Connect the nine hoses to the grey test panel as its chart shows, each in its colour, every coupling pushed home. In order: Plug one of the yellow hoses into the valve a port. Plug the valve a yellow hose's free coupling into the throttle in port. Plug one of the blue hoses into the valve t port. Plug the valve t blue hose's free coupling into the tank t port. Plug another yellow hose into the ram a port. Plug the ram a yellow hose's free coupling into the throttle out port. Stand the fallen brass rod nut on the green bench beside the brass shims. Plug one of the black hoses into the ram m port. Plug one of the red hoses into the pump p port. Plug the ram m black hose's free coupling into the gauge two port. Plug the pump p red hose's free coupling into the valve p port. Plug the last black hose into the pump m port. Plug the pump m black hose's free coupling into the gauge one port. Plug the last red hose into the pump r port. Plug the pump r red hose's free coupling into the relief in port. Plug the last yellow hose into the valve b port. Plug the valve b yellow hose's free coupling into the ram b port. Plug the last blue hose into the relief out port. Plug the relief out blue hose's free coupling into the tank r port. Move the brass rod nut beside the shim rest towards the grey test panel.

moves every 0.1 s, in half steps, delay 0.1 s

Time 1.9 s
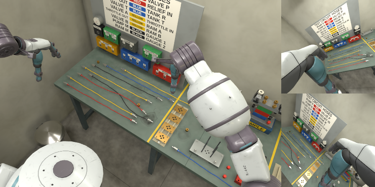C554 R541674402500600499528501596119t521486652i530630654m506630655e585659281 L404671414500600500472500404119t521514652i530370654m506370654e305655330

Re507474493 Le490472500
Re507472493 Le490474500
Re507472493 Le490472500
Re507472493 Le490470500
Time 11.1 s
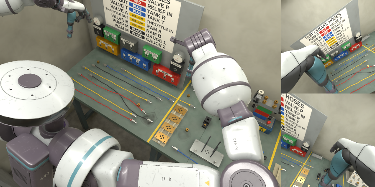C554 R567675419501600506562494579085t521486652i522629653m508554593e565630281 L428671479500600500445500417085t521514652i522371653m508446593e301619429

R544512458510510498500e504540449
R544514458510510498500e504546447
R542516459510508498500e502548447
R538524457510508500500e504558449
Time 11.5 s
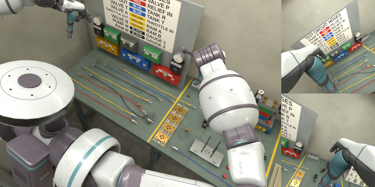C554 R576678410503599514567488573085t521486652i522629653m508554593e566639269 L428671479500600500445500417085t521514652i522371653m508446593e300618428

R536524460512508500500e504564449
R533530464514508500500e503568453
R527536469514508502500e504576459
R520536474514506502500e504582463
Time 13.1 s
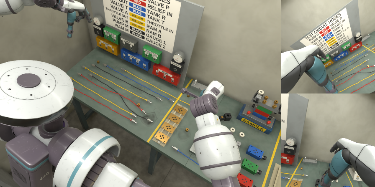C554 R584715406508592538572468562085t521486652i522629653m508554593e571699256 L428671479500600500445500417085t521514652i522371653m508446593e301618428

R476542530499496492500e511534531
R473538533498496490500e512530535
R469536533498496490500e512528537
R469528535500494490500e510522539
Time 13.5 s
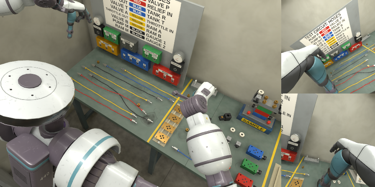C554 R579725413514592537568464564085t521486652i522629653m508554593e574707263 L428671479500600500445500417085t521514652i522371653m508446593e301618429

R467532534499494492500e512522537
R465526534501494492500e512516535
R465520532500494490500e510514537
R465516532500494490500e510512537
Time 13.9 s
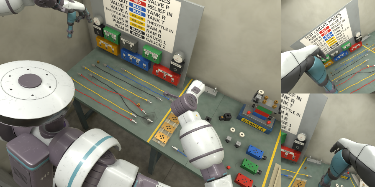C554 R571730420518591538563460567085t521486652i522629653m508554593e576711271 L428671479500600500445500417085t521514652i522371653m508446593e301618429

R466516530501494492500e510510535
R468514527501492492500e509506529
R470510525501494492500e509506529
R471506523501494492500e507504529
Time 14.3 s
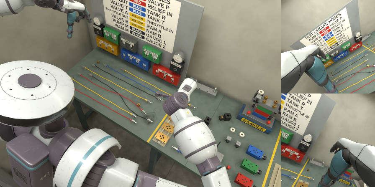C554 R564734426523589539556455569085t521486652i522629653m508554593e578714278 L428671479500600500445500417085t521514652i522371653m508446593e301618429

R473508521501494492500e506502525
R476506516501496494500e505500521
R478504514501496494500e505500519
R482502513501496496500e505500517
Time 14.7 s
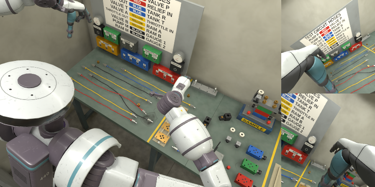C554 R559735431526588540552452571085t521486652i522629653m508554593e579714284 L428671479500600500445500417085t521514652i522371653m508446593e301618429

R485502510499496496500e504498514
R489502508e504498510
R491502506502498498500e501498506
hold
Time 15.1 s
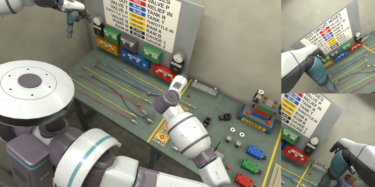C554 R556735433528587541549450572085t521486652i522629653m508554593e580714287 L428671479500600500445500417085t521514652i522371653m508446593e301618428

R498500500
hold
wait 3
L496502503
L493506507
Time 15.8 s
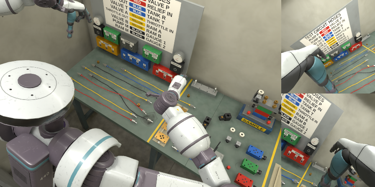C554 R556735433528586542548450572085t521486652i522629653m508554593e580714287 L428671479500600500445500417085t521514652i522371653m508446593e301618429

L488512514502500500500
L483516521504500499500
L478522526504498501500
L474526528504498501500e482534511
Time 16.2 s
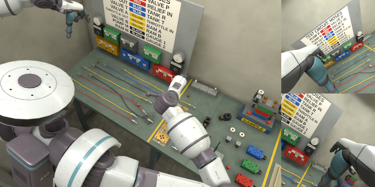C554 R556735433528586542548450572085t521486652i522629653m508554593e580714287 L425674483500600502445502417085t521514652i522371653m508446593e298621429

L473530531506500501500e476544514
L469538533506500501500e474550514
L467544536506498501500e474552514
L468550538506498501500
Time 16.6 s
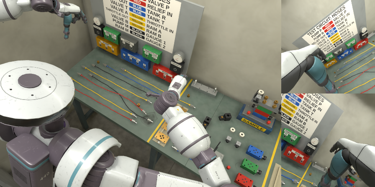C554 R556735433528586542548450572085t521486652i522629653m508554593e580714287 L418681490500600506445505416085t521514652i522371653m508446593e293630432

L468554538508500501500
L470560537508502501500
L471566535509502503500e475580520
L475572532509502503500e481584521
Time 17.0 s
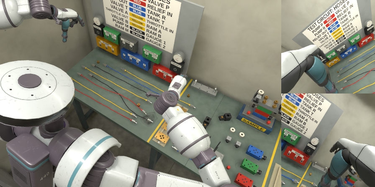C554 R556735433528586542548450572085t521486652i522629653m508554593e580714287 L411693498499599511445509417085t521514652i522371653m508446593e287645435

L480576529509502503500e481588519
L486578525509502503500
L493578519511504502500
L500580514510506500500e495598517
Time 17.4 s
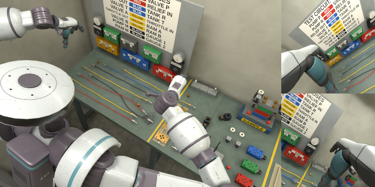C554 R555735433528586542548450572085t521486652i522629653m508554593e580714287 L408708504498599516444512418085t521514652i522371653m508446593e283664439

L508582511510506500500e499604518
L515580506510506500500e503608516
L522578500510506500500e508602515
L530572495510506498500e510600513
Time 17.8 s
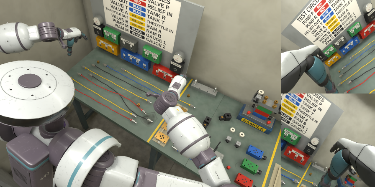C554 R555735433528586542548450572085t521486652i522629653m508554593e580714287 L410727506499597524440518422085t521514652i522371653m508446593e282686443

L535572490510506496500e516602510
L541568487509504494500e522600509
L544562487509502492500e530596509
L548554486509500491500e532592507
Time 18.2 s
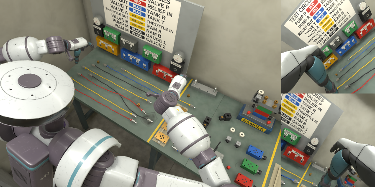C554 R556735433528586542548450572085t521486652i522629653m508554593e580714287 L416740505502595530438524426085t521514652i522371653m508446593e286707445

L552550482508500489500e535588504
L553544479506500487500e535582503
L551538478506498487500e535576501
L551532478506496485500e534570499
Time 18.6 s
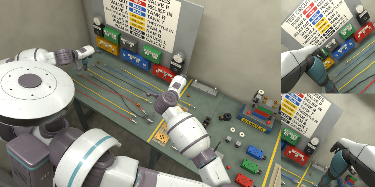C554 R556735433528586542548450572085t521486652i522629653m508554593e580714288 L429752501510593535440534427085t521514652i522371653m508446593e293726447

L549528478504498485500e534566497
L547524476504498487500e534560497
L543518477504498487500e532554495
L539514478504498487500e529546493
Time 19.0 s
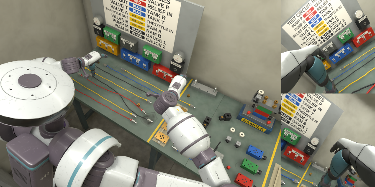C554 R556735433528586542548450572085t521486652i522629653m508554593e580714288 L440758497519590539446543427085t521514652i522371653m508446593e301741447

L535512478502498489500e526540496
L529506481502498489500e524532496
L526506484503500491500e517528495
L520504489501500494500e514520496
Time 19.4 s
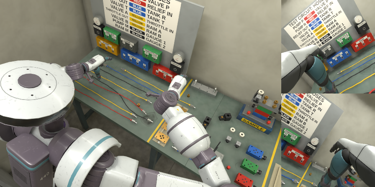C554 R556735433528586542548450572085t521486652i522629653m508554593e580714288 L447760493525588541450548428085t521514652i522371653m508446593e307749446

L513502492501500496500e510514498
L508500497e504508499
hold
hold
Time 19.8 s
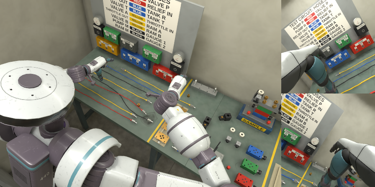C554 R555735433528586542548450572085t521486652i522629653m508554593e580714288 L450760491528587542452550428085t521514652i522371653m508446593e309753445

hold
hold
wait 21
Le503512493
Le509534478
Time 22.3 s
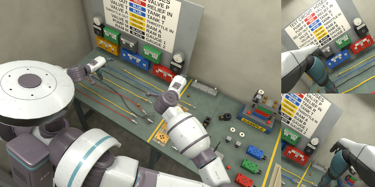C554 R556735433528586542548450572085t521486652i522629653m508554593e580714287 L450760491528587542452550428085t521514652i522371653m508446593e309753445

Le517552467
Le520560460
Le526562457
Le529564455
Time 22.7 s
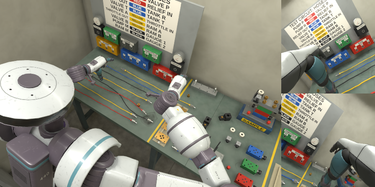C554 R555735433528586542548450572085t521486652i522629653m508554593e580714287 L450760491528587541451550428085t521514652i522371653m508446593e312762439

Le533564454
Le535562454
Le539560453
L500500500e543560451
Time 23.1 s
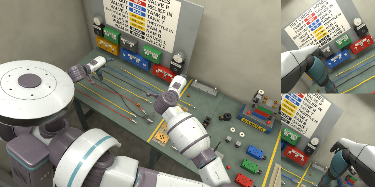C554 R556735433528586542548450572085t521486652i522629653m508554593e580714287 L450760491528587541451550428085t521514652i522371653m508446593e319775430

Le546558448
L500500500e550554447
Le555552449
Le557550448
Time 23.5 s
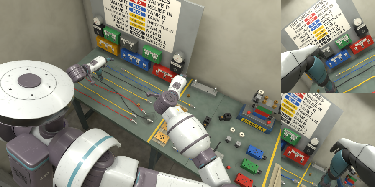C554 R556735433528586542548450572085t521486652i522629653m508554593e580714287 L450760491528587541451550428085t521514652i522371653m508446593e329787419

Le560548448
Le565544449
L500500500e567540449
Le569536448
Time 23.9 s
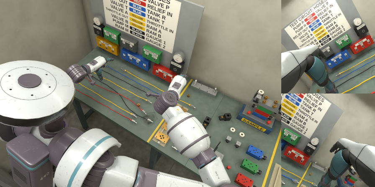C554 R555735433528586542548450572085t521486652i522629653m508554593e580714287 L450760491528587541451550428085t521514652i522371653m508446593e342797408

Le571532448
L500502500500498500500e573530450
Le558520460
hold
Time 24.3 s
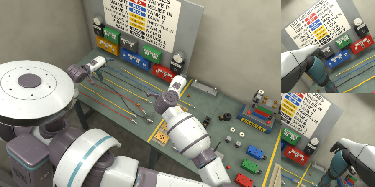C554 R555735433528586542548450572085t521486652i522629653m508554593e580714287 L450760491528587541452550428085t521514652i522371653m508446593e357804398

hold
L498502500
hold
hold
